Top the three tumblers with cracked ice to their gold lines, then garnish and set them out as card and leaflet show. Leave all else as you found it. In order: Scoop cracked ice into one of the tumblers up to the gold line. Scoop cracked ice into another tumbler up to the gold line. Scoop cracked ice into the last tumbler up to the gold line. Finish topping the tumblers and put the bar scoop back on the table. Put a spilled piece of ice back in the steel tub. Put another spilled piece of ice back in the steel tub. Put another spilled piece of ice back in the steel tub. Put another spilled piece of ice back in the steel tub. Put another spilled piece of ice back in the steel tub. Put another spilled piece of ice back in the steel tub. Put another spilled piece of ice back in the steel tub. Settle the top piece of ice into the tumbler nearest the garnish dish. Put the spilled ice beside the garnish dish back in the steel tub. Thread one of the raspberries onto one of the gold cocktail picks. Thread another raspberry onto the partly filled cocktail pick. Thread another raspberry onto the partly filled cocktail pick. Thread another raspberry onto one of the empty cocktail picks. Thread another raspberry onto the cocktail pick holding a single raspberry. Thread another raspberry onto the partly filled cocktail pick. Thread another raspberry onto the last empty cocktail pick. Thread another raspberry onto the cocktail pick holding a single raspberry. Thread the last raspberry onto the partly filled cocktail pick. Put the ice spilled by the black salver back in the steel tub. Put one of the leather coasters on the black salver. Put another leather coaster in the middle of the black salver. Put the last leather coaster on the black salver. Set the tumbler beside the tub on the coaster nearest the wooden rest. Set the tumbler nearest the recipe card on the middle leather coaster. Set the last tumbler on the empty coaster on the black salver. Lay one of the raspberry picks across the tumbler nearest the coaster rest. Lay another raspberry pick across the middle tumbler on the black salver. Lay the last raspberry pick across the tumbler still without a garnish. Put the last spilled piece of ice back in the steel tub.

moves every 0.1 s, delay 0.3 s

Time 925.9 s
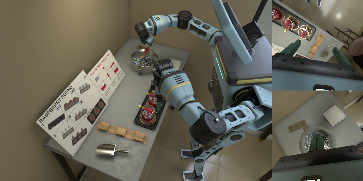C547 R530727576539584537568501427002e583672576 L528698415500600500493500400110e565655348

R510508464495516507500
R511509463496517508500
R511509463497517508500
R511508462497516508500
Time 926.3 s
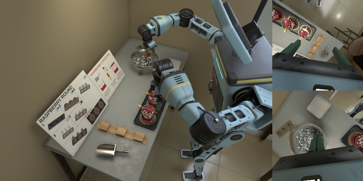C547 R535731561537591520547501412002e585670578 L528698415500600500493500400110e564655348

R511508461497516508500e505500504
R512509461498517508500e504503503
R512508460499517509500
R513508459499516509500
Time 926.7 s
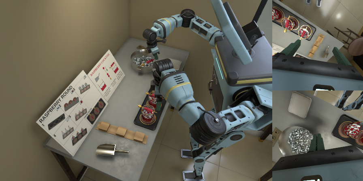C547 R540735544529595508524501403002e588672581 L528698415500600500493500400110e564655348

R514508458500516508500
R514507456500517508500
R515507454501517508500
R517507454502516508500e480497482
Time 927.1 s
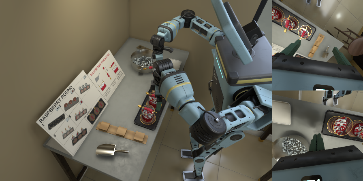C547 R545739526516599501499501400002e589673581 L528698415500600500493500400110e564655348

R517506456502515507500e476495477
R514503464501512506500
R509502475501508504500
R504500486500505502500
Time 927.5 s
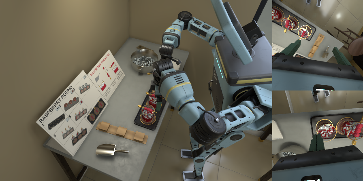C547 R551742509505600500476501403002e582673575 L528698415500600500493500400110e564655348

hold
hold
hold
R501501500
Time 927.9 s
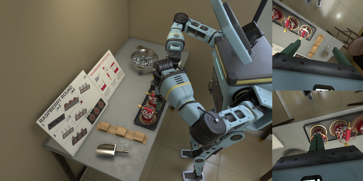C547 R556743494497600502461500408002e575673567 L528698415500600500493500400110e564655348

R501507502501499501500
R502513503
R502518504501499502500
R502520504
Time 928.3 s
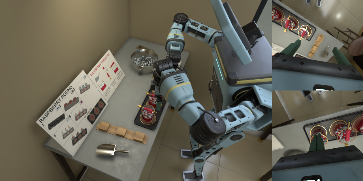C547 R557743494497600501461500408002e575673567 L528698415500600500493500400110e564655348

R501516502
R500511501
R500507500
R500504500
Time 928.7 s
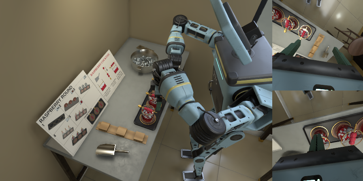C547 R557750496495600502462500408002e574677568 L528698415500600500493500400110e564655348

hold
hold
R500501500500500500518
hold
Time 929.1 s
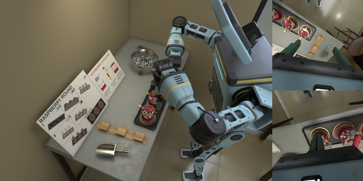C547 R557754496495600502462500408002e574679567 L528698415500600500493500400110e564655348

R500500500
hold
hold
hold
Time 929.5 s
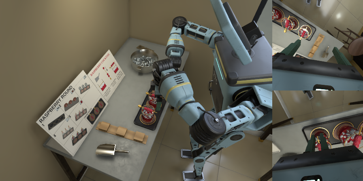C547 R557754496495600502462500408017e574679567 L528698415500600500493500400110e564655348

R501496500
R503492499
R504485498
R503478498500499500500e502485500
R496470501500496499500e504480502
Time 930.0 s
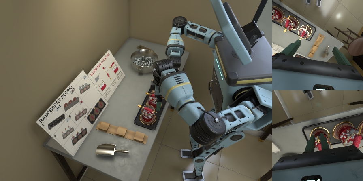C547 R558753496495600502462500408020e574679568 L528698415500600500493500400110e564655348

R489464503500494499500e506480504
R483461505499493499500e507481505
R479458507499492498500
R478458507500492498500
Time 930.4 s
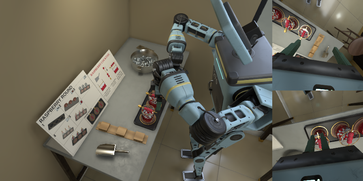C547 R558744495495600502465500407020e575673568 L528698415499600500493500400110e564655348

R477457507500492499500
R477457507500492499500
R478458507500491499500
R479460507500491499500e500483493
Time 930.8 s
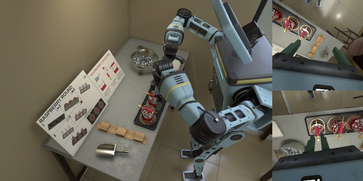C547 R549726498497600501475500403020e578665569 L528698415500600500493500400110e564655348

R480463507500493499500e500482492
R485472505500495499500e499488493
R491482503500496499500
R496492502
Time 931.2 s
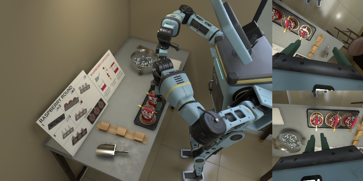C547 R539707502499600500489500401020e579658568 L528698415500600500493500400110e564655348

R499498500
R500500500
hold
B500500501
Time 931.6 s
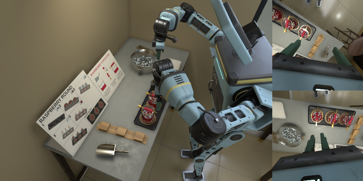C547 R535698503500600500494500400020e578654565 L528698415500600500493500400110e564655348

B501499508
B504497520
B507496535
B510494548
B511493558
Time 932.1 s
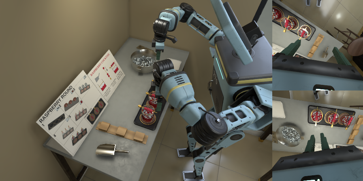C547 R534698502500600500495500400020e577654565 L529698414500600500494500400110e565655347

B513492566
B514491570
B514491571
B513492568
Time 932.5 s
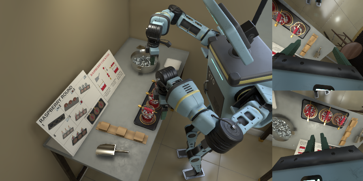C547 R523698487500600500512500401020e558654558 L532699400500600500511500401110e577655340

B512493563
B510494555
B508495544
B506496530
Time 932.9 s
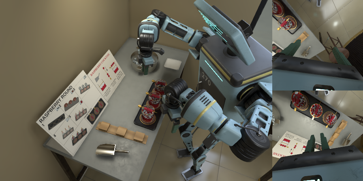C547 R512698465500600500533500405020e532654541 L539698381500600500532500405110e596655333

B503497516
hold
hold
hold
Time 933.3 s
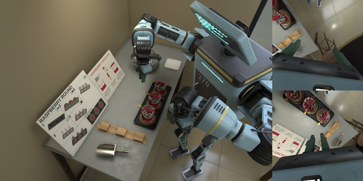C547 R508698452500600501544500410020e517654528 L546698372500600500543500410110e610655331

hold
hold
hold
hold
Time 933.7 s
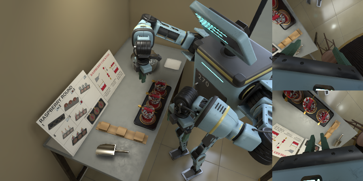C547 R509698452500600500544500410020e516654527 L546698372500600500543500410110e610655331

hold
R497504506500499500500
R493509514500498501503
R489516526500497502500
R486521536500495502500
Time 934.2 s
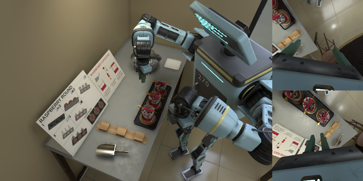C547 R508698452500600500544500410020e516654527 L546698372500600500543500410110e610655331

R484523543499494502500
R483522545499494503500e513516544
R484521546499494503500e516514541
R486519547500494503500
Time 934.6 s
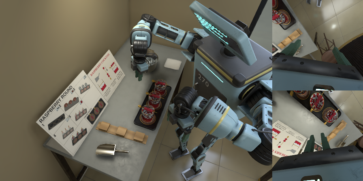C547 R504705462498600500548501412023e517659538 L546698372500600500543500410110e610655331

R487518548500494502500
R487517549499494502503
R487517549499494502500
R487516549499494502500
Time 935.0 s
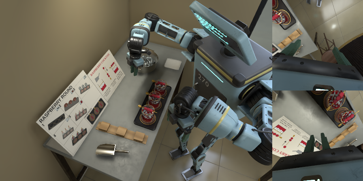C547 R496715486493600498557503418023e524667557 L546698372500600500543500410110e610655331

R488515549499494503500
R488515549498494503500
R487516549498494502500
R487517549499494502500
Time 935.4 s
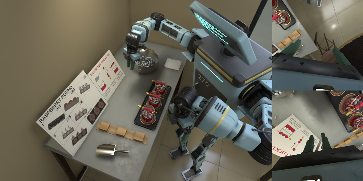C547 R491722505491600496564503423026e535674573 L546698372500600500543500410110e610655331

R486517548499494502500
R485518547498494502503
R484520546498494502500
R483522545498494502500
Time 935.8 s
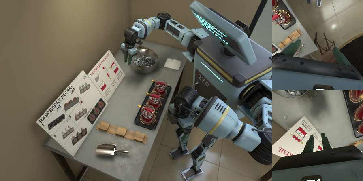C547 R485730530488599492572503430026e548679583 L546698372500600500543500410110e610655331

R481525542498495502500
R479527540498495502500
R477529537498494501500
R476532533497494501500
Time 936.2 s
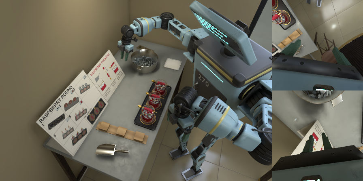C547 R478739550488598488578502437029e555681588 L546698372500600500543500410110e610655331

R474533528497495502500
R475532523498495502500e473503482
R481525515499496501500e475502482
R486515508499498502500
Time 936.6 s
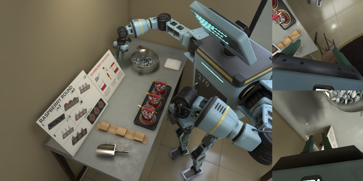C547 R468753566488598482583500444029e550682585 L546698372500600500543500410110e610655331

R494508503500499501500
hold
R500500500
hold
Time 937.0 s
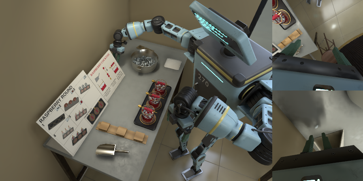C547 R461762572488597479586500448029e541684578 L546698372500600500543500410110e610655331

hold
R502500500
R503500501
R502504502
R501509501
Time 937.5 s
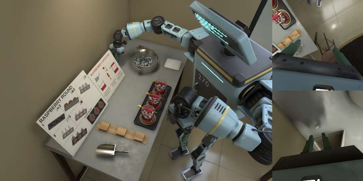C547 R461763572487597479586500449029e540684578 L546698372500600500543500410110e610655331

R500513500
R500513500
R500513500
R500512500
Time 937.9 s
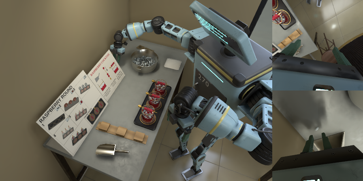C547 R462765572487597479586500449029e540684578 L546698372500600500543500410110e610655331

R500510500
R500507500
R500504500
hold
